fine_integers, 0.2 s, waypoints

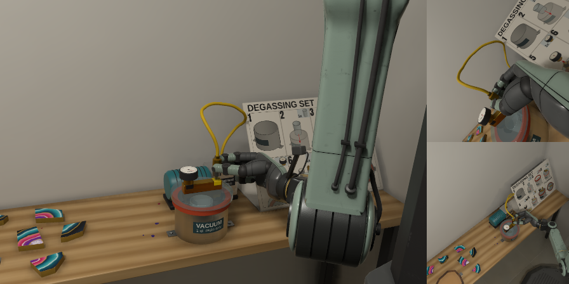R 507 -126 170, 67 74 -3, 74 -67 -10, 14, tips 17 34 148, 28 66 150, 6 67 150, -13 51 67. Camera -235 414 578, 77 -53 -36, -56 -83 3
50718,-12639,17015,-17616,-6837,-16424,1376,1731,3372,14840,2769,6623,15030,623,6692,14965,-1348,5136,6720

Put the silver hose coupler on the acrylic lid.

50582,-12599,16103,-17639,-6840,-16389,0,2376,7309,13258,2580,4488,14122,643,5047,13997,-1343,5053,6772
